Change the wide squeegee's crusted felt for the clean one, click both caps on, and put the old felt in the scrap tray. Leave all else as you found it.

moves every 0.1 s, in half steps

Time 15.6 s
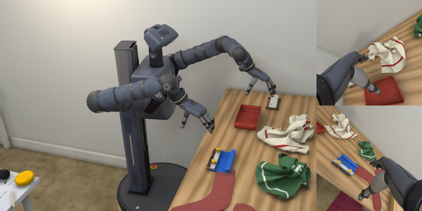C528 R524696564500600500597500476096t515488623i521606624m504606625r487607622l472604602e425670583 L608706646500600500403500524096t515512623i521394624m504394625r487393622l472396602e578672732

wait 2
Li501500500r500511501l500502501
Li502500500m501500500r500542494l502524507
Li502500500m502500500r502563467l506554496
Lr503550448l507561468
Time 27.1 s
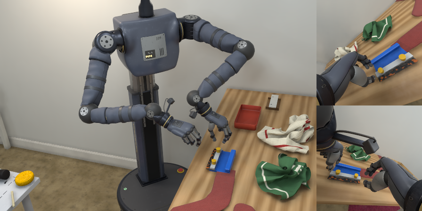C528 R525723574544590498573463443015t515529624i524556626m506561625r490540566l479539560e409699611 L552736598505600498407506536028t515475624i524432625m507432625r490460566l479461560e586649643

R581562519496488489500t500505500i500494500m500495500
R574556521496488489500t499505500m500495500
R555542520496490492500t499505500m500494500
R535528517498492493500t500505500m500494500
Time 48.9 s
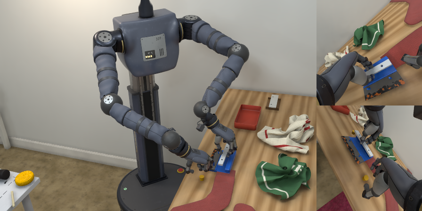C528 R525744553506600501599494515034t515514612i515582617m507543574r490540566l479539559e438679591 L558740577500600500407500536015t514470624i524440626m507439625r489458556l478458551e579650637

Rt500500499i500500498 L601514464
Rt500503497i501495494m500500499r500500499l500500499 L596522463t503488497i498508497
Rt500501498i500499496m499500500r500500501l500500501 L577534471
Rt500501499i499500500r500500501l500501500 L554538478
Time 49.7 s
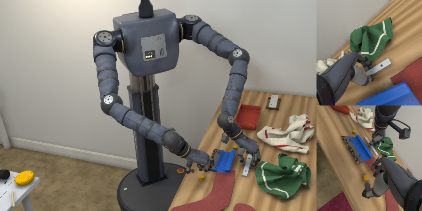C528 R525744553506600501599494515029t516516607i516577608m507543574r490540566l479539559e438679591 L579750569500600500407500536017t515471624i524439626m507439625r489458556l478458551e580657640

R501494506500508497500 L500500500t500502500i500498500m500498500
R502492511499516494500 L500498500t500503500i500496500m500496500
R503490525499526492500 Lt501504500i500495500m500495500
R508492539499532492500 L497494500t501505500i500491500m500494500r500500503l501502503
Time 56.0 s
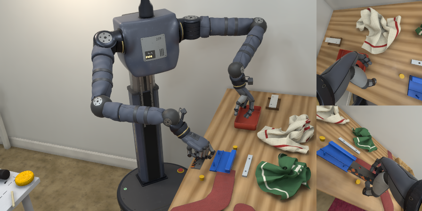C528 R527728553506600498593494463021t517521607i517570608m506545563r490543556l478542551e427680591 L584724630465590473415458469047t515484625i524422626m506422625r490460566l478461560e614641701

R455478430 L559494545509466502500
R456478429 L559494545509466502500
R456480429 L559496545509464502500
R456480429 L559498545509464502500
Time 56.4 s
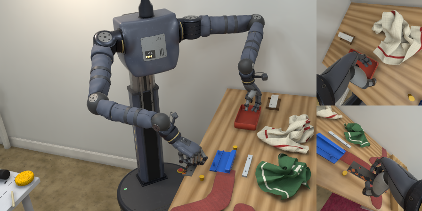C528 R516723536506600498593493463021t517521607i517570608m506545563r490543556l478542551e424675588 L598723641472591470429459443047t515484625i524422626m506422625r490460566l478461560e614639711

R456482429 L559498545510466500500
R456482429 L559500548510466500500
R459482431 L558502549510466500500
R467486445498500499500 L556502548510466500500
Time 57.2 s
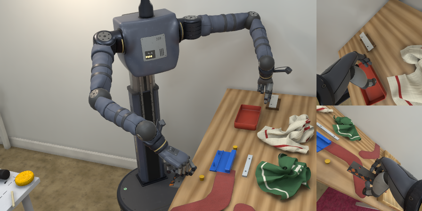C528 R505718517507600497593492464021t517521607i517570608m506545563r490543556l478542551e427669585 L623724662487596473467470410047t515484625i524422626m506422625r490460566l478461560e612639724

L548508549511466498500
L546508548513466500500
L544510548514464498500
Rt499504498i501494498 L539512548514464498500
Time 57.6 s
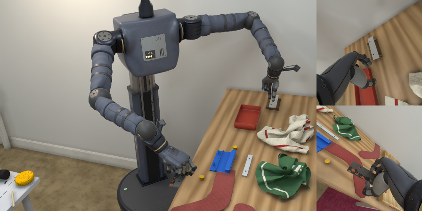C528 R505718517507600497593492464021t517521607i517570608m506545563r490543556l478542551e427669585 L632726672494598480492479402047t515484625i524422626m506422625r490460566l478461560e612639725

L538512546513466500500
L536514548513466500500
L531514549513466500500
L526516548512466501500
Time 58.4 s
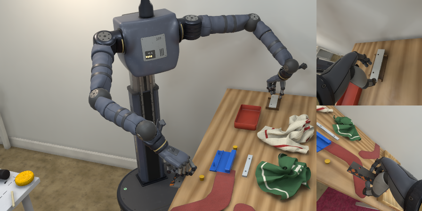C528 R505718517507600497593492464021t516522607i517570608m506545563r490543556l478542551e427669585 L644734693500600496541496409047t515484625i524422626m506422625r490460566l478461560e612641722

L506522545507472500500
L500522543504480501500
L497522540504486501500
L498514526
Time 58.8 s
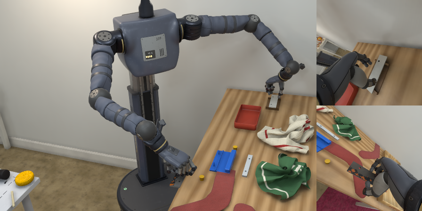C528 R505718517507600497593492464021t516522607i517570608m506545563r490543556l478542551e427669585 L644738701500600499553500415047t515484625i524422626m506422625r490460566l478461560e612643723

L498504509
hold
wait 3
R499500502
hold
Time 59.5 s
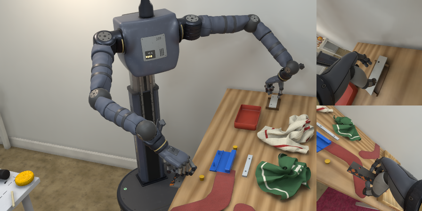C528 R505718517507600497593492464021t516522607i517570608m506545563r490543556l478542551e427669585 L644738702500600500553500415047t515484625i524422626m506422625r490460566l478461560e612643723

R497500500
hold
hold
hold
L500504500500490500500
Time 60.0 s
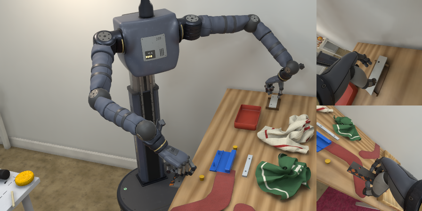C528 R505718517507600497593492464021t516522607i517570608m506545563r490543556l478542551e427669585 L644738702500600500553500415047t515484625i524422626m506422625r490460566l478461560e612643723

L500506500500482500500
L500508500500474500500
L498510499500468500500
L499512502500466500500
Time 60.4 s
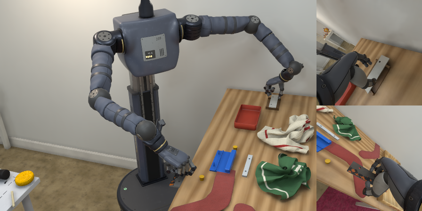C528 R505718517507600497593492464021t516522607i517570608m506545563r490543556l478542551e427669585 L644740702500600500565500424047t515484625i524422626m506422625r490460566l478461560e612644721

L499512502500466500500
L499512502500466500500
L500510500500466500500
L499510502500466500500
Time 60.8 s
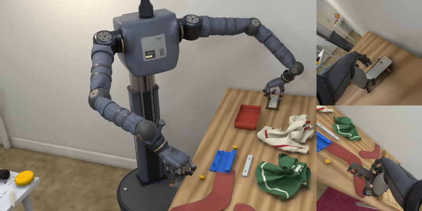C528 R505718517507600497593492464021t516522607i517570608m506545563r490543556l478542551e427669585 L644742703500600500582500443047t515484625i524422626m506422625r490460566l478461560e612646718

L497512500500468500500
L499514502500476500500
L500514500498484499500t500494500i500505500m500504500
L500514500t500493500i500506500m500505500
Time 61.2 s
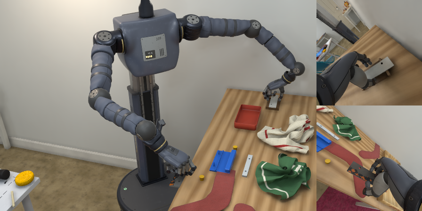C528 R505718517507600497593492464021t516522607i517570608m506545563r490543556l478542551e427669585 L644746703500600500593500462045t515483625i524423626m506423625r490460566l478461560e612648717

L500514500500496500500i500506500m500505500
Lt500495500i500506500m500505500
L500504500t500501500i500506500m500505500
Lt500498499i500502499m500500499
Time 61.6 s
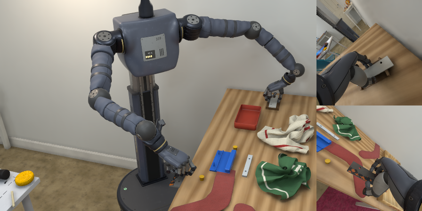C528 R505718517507600497593492464021t516522607i517570608m506545563r490543556l478542551e427669585 L644747703500600500593500464035t515480625i524430626m506429625r490460566l478461560e612650716

Lt501492498i499503499m500501499r500500499l501499498
L500502500t501489498i499503499m500502499r500500497
Ll501499497
L498498499500502500500t501491499i500504499r500500497
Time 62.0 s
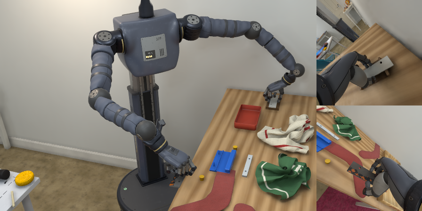C528 R505718517507600497593493464021t516522607i517570608m506545563r490543556l478542551e427669585 L644747702500600500593500464034t515478624i523429625m506428625r490459563l479460557e612650716

L493486492500508500500r500500497l501500498
L488472486500514500500l500500498
L483464479500522500500r500500497l500500498
L479464474500528500500
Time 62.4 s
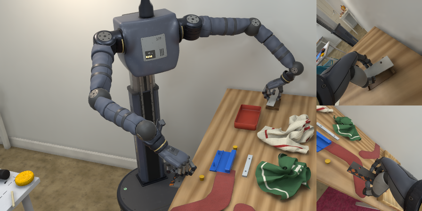C528 R505718517507600497593493464021t516522607i517570608m506545563r490543556l478542551e427669585 L642743700500600500589500455034t515477624i524429625m506428625r490460560l479460555e612646719

L475466471500534500500i499505499r500499497l500499498
L474470468500536497500
L472472464498538499500
L471474463498538499500r500499498l500499498
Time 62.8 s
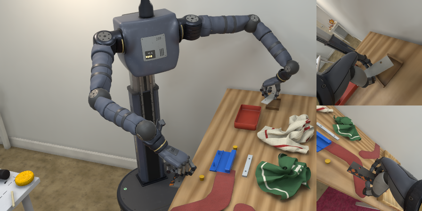C528 R505718517507600497593493464021t516522607i517570608m506545563r490543556l478542551e427669585 L635735692501600499572498430034t515477624i524429625m506428625r490459558l478459553e612643722

L467476457498538499500
L465476453498536499500
L464478452498536499500
L462482451498538499500
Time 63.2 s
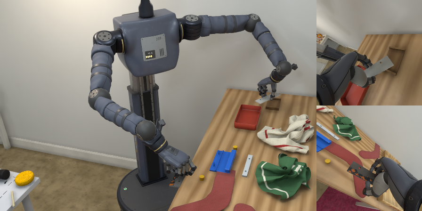C528 R505718517507600497593493464021t516522607i517570608m506545563r490543556l478542551e427669585 L629731683502600497553497415034t515477624i524429625m506428625r490458556l478458551e612642722

L460484450498538499500
L460484447496536499500
L457486444496536499500e506498469
L455488443497538500500e507494458
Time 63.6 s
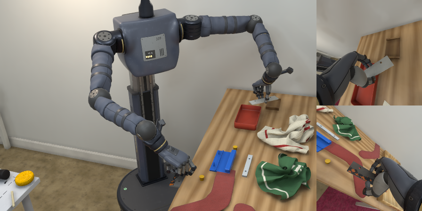C528 R505718517507600497593493464021t516522607i517570608m506545563r490543556l478542551e427669585 L619728670502600494525494403034t515477624i524429625m506428625r490458556l478458551e613642717

L455488440497538500500e505500454
L455490440497538500500
L453494439497538500500
L453494439497538500500
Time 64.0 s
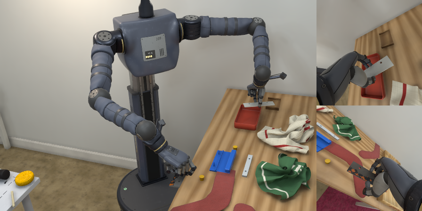C528 R505718517507600497593492463021t516522607i517570608m506545563r490543556l478542551e427669585 L609726657499600492496492400034t515477624i524429625m506428625r490458556l478458551e614642707

L452494438497536500500
L451496435500536500500
L450498434500538500500
L451500435500538500500
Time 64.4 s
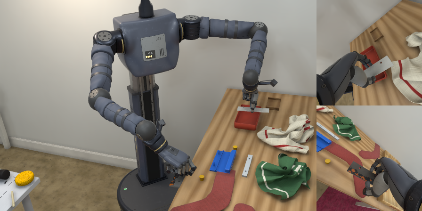C528 R505718517507600497593493464021t516522607i517570608m506545563r490543556l478542551e427669585 L599725643497600492469492405034t515478624i524429625m506428625r490458556l478458551e613644693

L450502437499538502500
L450502437500538500500e483500429
L450502437500538500500
L450502437500536500500
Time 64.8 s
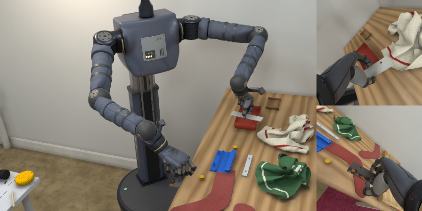C528 R505718517507600497593493464021t516522607i517570608m506545563r490543556l478542551e427669585 L588725630495600494444492418034t515478624i524429625m506428625r490458556l478458551e610645677

L450506437501536498500
L450506437501538498500
L451508440501538498500
L452508441500538497500
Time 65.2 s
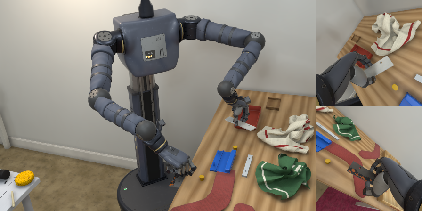C528 R505718517507600497593493464021t516522607i517570608m506545563r490543556l478542551e427669585 L578727616495600496423494436034t515478624i524429625m506428625r490458556l478458551e603647663

L452510444500538497500
L452510444501538498500
L454512445501536498500
L456512446500536497500
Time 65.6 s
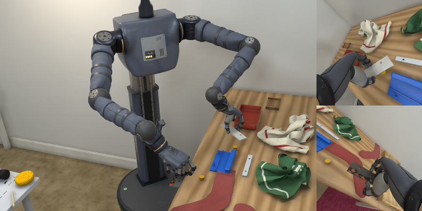C528 R505718517507600497593493464021t516522607i517570608m506545563r490543556l478542551e427669585 L568730604496600499409496459034t515478624i524429625m506428625r490458556l478458551e594648651

L458514450500538497500
L458514453500538497500
L458516456500538497500
L462516458500538497500
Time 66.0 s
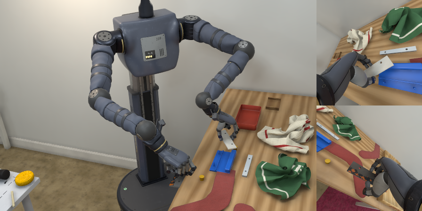C528 R505718517507600497593493464021t516522607i517570608m506545563r490543556l478542551e427669585 L559733594498600500401498487034t515478624i524429625m506428625r490458556l478458551e586649643

L462518461500538497500t500492498i500504499r500499500
L464518465500538497500
L466520469500538497500
L469518471498536499500
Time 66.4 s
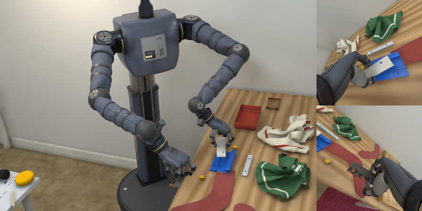C528 R505718517507600497593492464021t516522607i517570608m506545563r490543556l478542551e427669585 L552736587500600501401500511034t514477624i524429625m506428625r490457556l478458551e579651638

L471520475500532500500
L473520479500528500500
L476522482498522499500
L480520487497516500500
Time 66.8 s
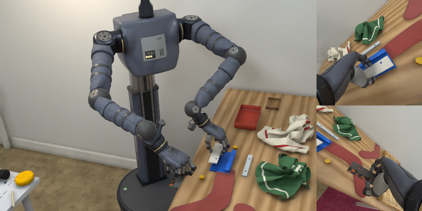C528 R505718517507600497593492464021t516522607i517570608m506545563r490543556l478542551e427669585 L547741583501600501405500532034t514477624i524429625m506428625r490457556l478458551e575652635

L488512493499508502500
hold
L500500500500500500500
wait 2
L500504503502500501500
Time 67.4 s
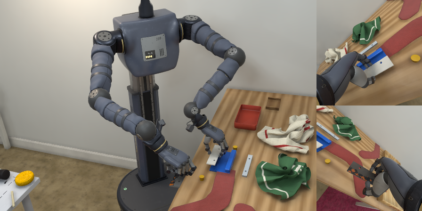C528 R505718517507600497593492464021t516522607i517570608m506545563r490543556l478542551e427669585 L545743582500600500406500535034t514477624i524429625m506428625r490457556l478458551e574653635

L500508507505500504500
L499510504
L500508503
L499508502
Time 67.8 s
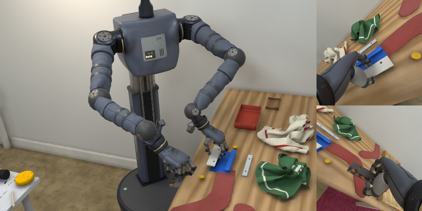C528 R505718517507600497593492464021t516522607i517570608m506545563r490543556l478542551e427669585 L545744583498600502407498535034t514478624i524429625m506428625r490457556l478458551e574654635

L500508500
L500504500
hold
hold
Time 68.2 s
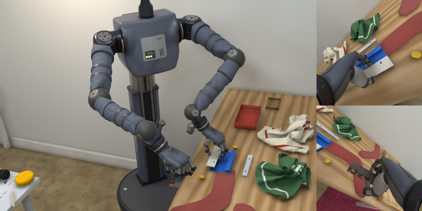C528 R505718517507600497593492464021t516522607i517570608m506545563r490543556l478542551e427669585 L545746583498600502407498535034t514477624i524429625m506428625r490457556l478458551e574655635

L499508502496498495500
L497514500496500489500
L496518502494500485500
L496514502494500485500t501494499i500503500
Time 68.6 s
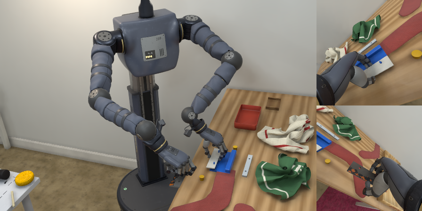C528 R505718517507600497593492464021t516522607i517570608m506545563r490543556l478542551e427669585 L545748583507600499407507535034t514478624i524429625m506428625r490457556l478458551e571657634

L499508502496500489500t500498500i500501500m500501500e487516497
L499504502t500501500i500499500m500499501
Lt500502500i500498500m500497501
L502498501t500503500i500496500m500496501
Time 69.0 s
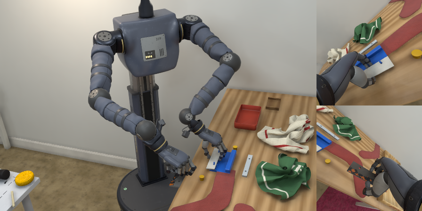C528 R505718517507600497593492464021t516522607i517570608m506545563r490543556l478542551e427669585 L545748583510599497407510535037t514480624i524427625m506428625r490457556l478458551e569659633

L506480499t500504500i500496500m500494501
L518464493500500503500t501495500i500505500m500504500r500503510l501503508
L546460480501500506500t501494500i500505500m500505500
L574470469502502507500i500505500m500505500
